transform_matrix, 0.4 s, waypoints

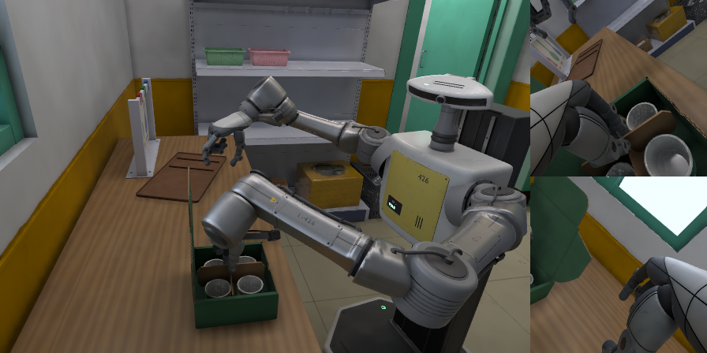R 637 -190 230, 21 3 -98, 97 13 21, 40, tips 13 12 129, 16 89 130, 7 47 80, -11 44 71. L 680 61 84, -1 -7 -100, 19 98 -7, 0, tips 17 -43 134, 26 -58 135, 6 -58 135, -11 -47 60. Base. Camera 863 694 619, -34 -84 -43, -93 36 4
right matrix: -0.138 0.968 0.208 0.637 0.990 0.135 0.028 -0.190 -0.001 0.210 -0.978 0.230; gripper: 0.040; thumb: 0.013 0.012 0.129; index: 0.016 0.089 0.130; middle: 0.007 0.047 0.080; ring: -0.011 0.044 0.071
left matrix: -0.982 0.189 -0.012 0.680 0.190 0.979 -0.068 0.061 -0.001 -0.070 -0.998 0.084; gripper: 0.000; thumb: 0.017 -0.043 0.134; index: 0.026 -0.058 0.135; middle: 0.006 -0.058 0.135; ring: -0.011 -0.047 0.060
base: 0.000 0.000 0.000

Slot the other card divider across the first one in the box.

right matrix: -0.136 0.969 0.205 0.637 0.991 0.133 0.029 -0.190 0.001 0.207 -0.978 0.230; thumb: 0.013 0.011 0.129; index: 0.017 0.089 0.131
left matrix: -0.982 0.189 -0.012 0.680 0.190 0.980 -0.068 0.061 -0.002 -0.069 -0.998 0.079; thumb: 0.015 -0.055 0.129; index: 0.024 -0.053 0.133; middle: 0.006 -0.053 0.132
base: 0.000 0.000 -0.001
